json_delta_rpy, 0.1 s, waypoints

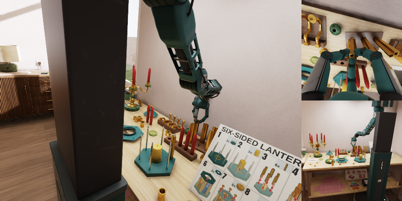R 585 156 143, 0 0 -100, -32 -95 0, 8, tips 0 -13 152, 13 7 151, -8 4 152. Base. Camera -202 -326 544, 61 73 -33, 78 -61 9

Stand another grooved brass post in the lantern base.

{"arm": {"position": {"x": 0.2, "y": 0.1, "z": 11.1}, "rotation": {"roll": -0.2, "pitch": -0.1, "yaw": -0.7}, "grip": 0.00, "thumb": {"thumb_x": 0.0, "thumb_y": 16.7, "thumb_z": -9.7}, "index": {"index_x": -18.7, "index_y": -10.8, "index_z": -12.7}, "middle": {"middle_x": 19.8, "middle_y": -11.9, "middle_z": -15.7}}, "base": {"forward": 0.2, "left": 0.0, "turn_left": 0.0}}
